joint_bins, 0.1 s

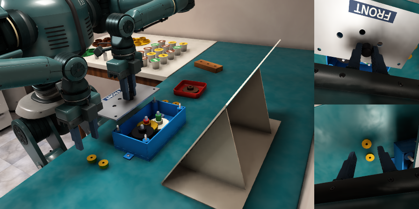R joints 95 54 -108 133 -96 78 -101, 318 -185 77, -2 0 -100, 0 100 0, 46. L joints 96 17 -96 117 -87 84 -82, 322 4 128, 0 0 -100, 2 100 0, 21. Torso joints 412. Base. Camera 806 -548 487, -50 72 -49, 84 54 -7

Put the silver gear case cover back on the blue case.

128 128 128 128 128 128 128 107 127 127 128 112 128 129 114 31 128 128 128 128
